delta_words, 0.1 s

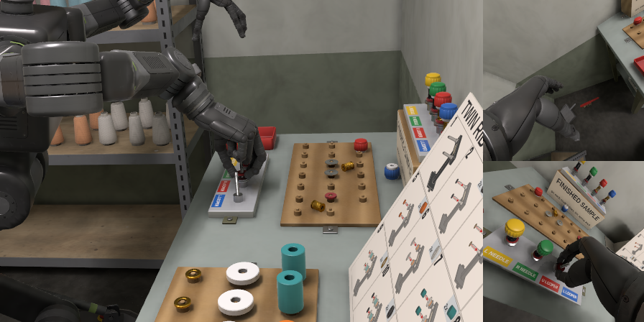R -33 462 1055, 4 100 -1, 99 -4 -14, 13, tips 15 32 124, 24 60 125, 7 60 124, -10 43 56, -22 42 51. L -79 312 1562, 0 100 0, -99 0 -12, 96, tips 15 12 123, 21 -106 124, 4 -106 125, -13 -107 122, -28 -104 102. Base. Camera 508, -3 39 92, 100 7 0

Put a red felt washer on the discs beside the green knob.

R down 1 tipaway 0 close 13t500507498i500497499m499498499r500500500l500500500 L right 0 B500500500
